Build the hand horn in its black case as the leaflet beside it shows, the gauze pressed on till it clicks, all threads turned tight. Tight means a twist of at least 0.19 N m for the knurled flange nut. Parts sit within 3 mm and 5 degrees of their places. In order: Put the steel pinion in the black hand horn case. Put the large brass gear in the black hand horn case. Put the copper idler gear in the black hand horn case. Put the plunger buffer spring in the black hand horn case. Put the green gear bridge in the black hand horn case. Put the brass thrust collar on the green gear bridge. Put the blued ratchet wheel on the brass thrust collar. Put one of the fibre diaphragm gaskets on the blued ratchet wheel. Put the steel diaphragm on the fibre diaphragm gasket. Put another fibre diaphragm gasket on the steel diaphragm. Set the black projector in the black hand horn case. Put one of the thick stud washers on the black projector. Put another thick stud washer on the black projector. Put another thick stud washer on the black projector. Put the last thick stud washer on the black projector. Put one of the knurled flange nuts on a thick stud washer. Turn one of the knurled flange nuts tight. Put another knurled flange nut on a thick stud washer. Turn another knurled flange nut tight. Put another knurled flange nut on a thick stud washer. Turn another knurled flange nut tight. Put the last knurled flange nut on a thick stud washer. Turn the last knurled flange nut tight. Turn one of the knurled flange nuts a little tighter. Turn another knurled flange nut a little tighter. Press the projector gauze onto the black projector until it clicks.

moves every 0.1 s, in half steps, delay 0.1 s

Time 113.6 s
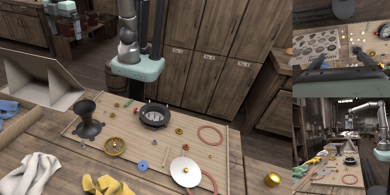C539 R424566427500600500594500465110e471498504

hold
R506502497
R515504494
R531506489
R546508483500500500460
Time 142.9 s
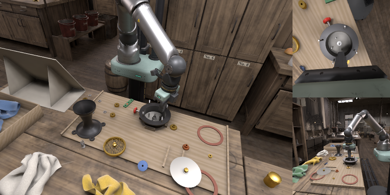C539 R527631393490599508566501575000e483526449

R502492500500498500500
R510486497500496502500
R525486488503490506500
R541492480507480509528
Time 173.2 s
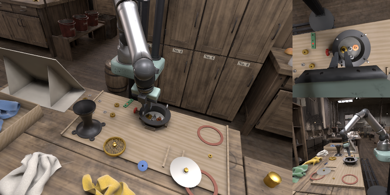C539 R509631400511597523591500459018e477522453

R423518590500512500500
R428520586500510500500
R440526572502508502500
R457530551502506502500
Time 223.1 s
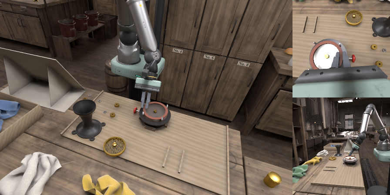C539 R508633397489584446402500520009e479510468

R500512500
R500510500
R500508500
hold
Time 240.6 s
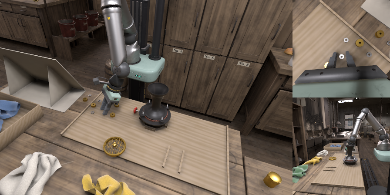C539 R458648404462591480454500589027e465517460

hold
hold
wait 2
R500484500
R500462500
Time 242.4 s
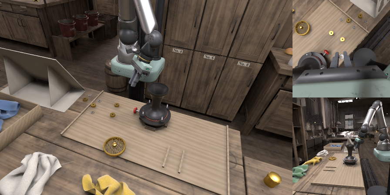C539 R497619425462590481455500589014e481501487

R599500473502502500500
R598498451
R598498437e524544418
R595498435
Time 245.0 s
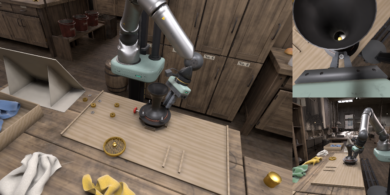C539 R533632401462591482457500590014e496524453

R500508500
R500508500
hold
hold
R500500500
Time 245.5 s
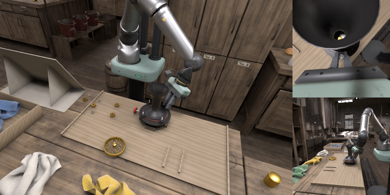C539 R533632401461590482457500590014e496524452

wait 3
R500500500500500500510
R500500500500500500507
hold
hold
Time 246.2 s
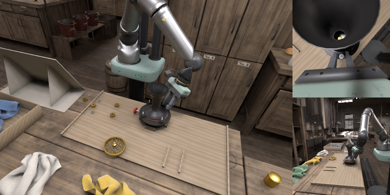C539 R533632401462591482457500590021e496524452

R502498500
R504492501
R507480505
R511458506
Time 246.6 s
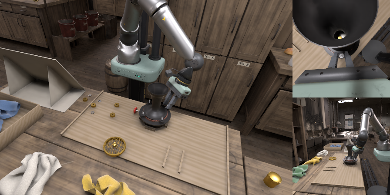C539 R533631402462591482457500590021e496524453

R515436506
R511414506
R505398503
R502388500
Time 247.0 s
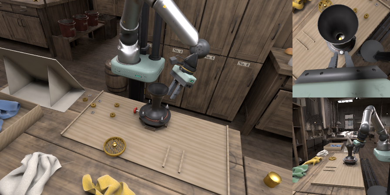C539 R536612403462591482457500590021e494516461

R500388500
R498388500500502500500
R486404500500506498500
R465442499499514496500
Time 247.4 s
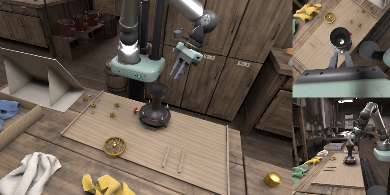C539 R536590403462591482458500591021e492511468

R443482500501526494500
R421522502501538492500
R407548500500544490506
R401560501500546490500
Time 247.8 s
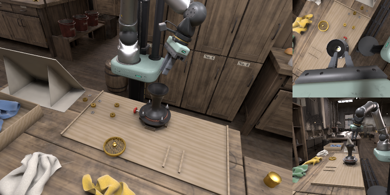C539 R519591403465593492484502599027e485507474

R399562501501548492500
R399560503503548495500
R399560503503548495500e463510481
R399560501504548497500e460514478
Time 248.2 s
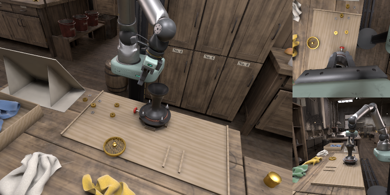C539 R496605404469595506521500598027e477508472

R399560501504548499500
R401560501504548501500
R401560501505548503500
R401560503505548503500
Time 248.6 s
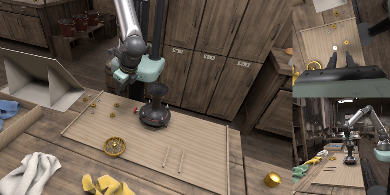C539 R476616404473595519552498586027e471512467

R401560503505548505500
R401560501505546507500
R409560501505542509500
R425558501505534507500
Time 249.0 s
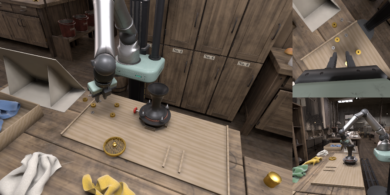C539 R454630405478592532579498561027e463519459

R447550500503524506500
R472538500501514504500
R490524501
R496510501500500502500
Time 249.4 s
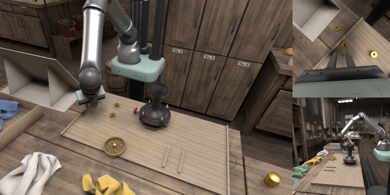C539 R445640405480591537588500548027e457527451

hold
hold
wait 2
R502506500
R502516500
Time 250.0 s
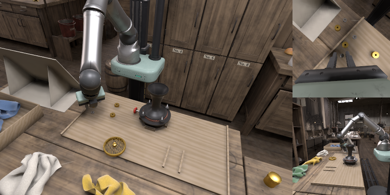C539 R444641405480591537588500548027e457528451

R500526500
R500530500
R500526502
R500518502
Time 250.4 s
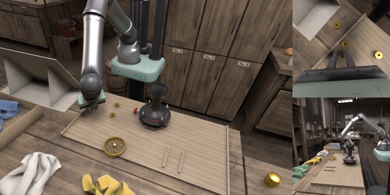C539 R445646405480591537588500548027e457531448

R498508500
hold
R500500500500500500472
hold
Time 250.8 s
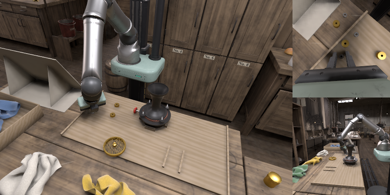C539 R445648405480591537588500548027e457531448

hold
hold
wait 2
R503490495
R509478491
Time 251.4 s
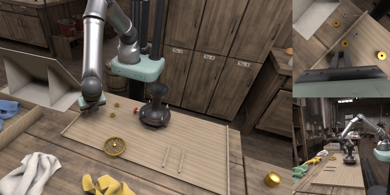C539 R445648405480591537588500548015e457531448

R524468474
R542464457
R563466438
R576468426500502500500
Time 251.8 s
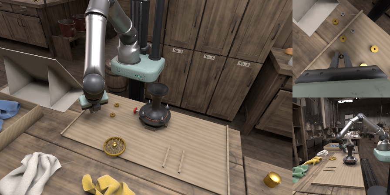C539 R452641398480591537588500548015e462532446

R579470419
R579470419
R582472427
R586472439
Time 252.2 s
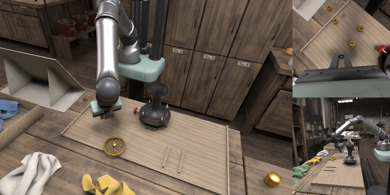C539 R467634382480591537588500547015e469539439

R591470462500502500500
R597470487e541514490
R605470511
R607472524
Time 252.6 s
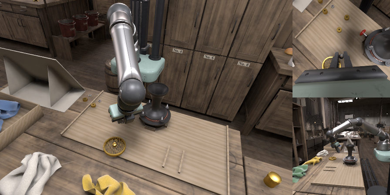C539 R490627373480591538589500546015e481545435

R610470530
R608472532500502500500
R599478530
R587492525
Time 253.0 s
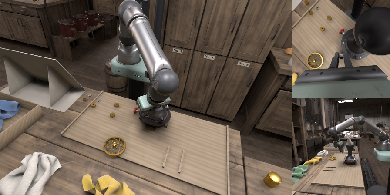C539 R512621379480591537589500546015e490542437

R559514515
R534532509
R515534504
R504526501
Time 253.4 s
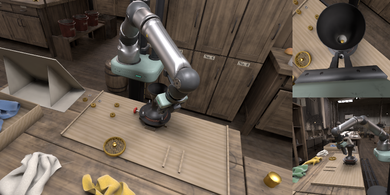C539 R526624383480591538589500546015e497544437

R500514500
hold
hold
R500500500
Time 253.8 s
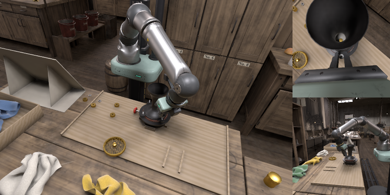C539 R526627383481591538589500546015e497545437

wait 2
R500502500
R500506500
R500510500
R500510500
R500508500
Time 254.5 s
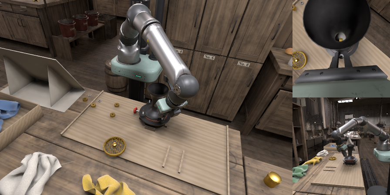C539 R526629383481591538589500546015e497545436

R500508500
R500510500
R500510500
R500510500
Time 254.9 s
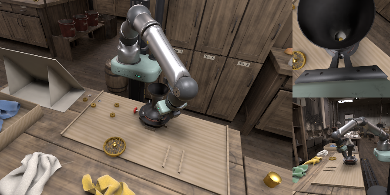C539 R526631383481591538589500546015e497546436

R500510500
R500510500
R500508500
R500506500
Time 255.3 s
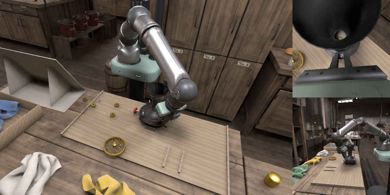C539 R526633383481591538589500546015e497547435

hold
hold
R500500500
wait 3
R500500500500500500510
R500500500500500500506
hold
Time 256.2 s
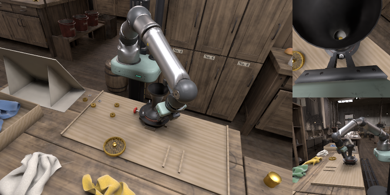C539 R526633383481591538589500546023e497547435

hold
R502498498
R501492496
R499484492500502500500
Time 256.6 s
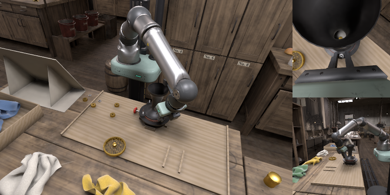C539 R527632383481591538589500546021e497547435

R490472487498508498500
R470472488494520499500
R436482493488534502500
R409496498486546502506
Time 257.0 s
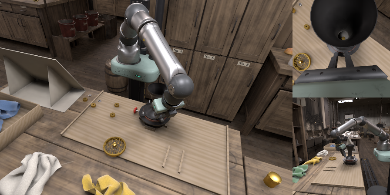C539 R522627381485592536594502535021e495545436

R393506500486554500500
R383510501488560498500
R381510504490562498500
R386510509491560497500
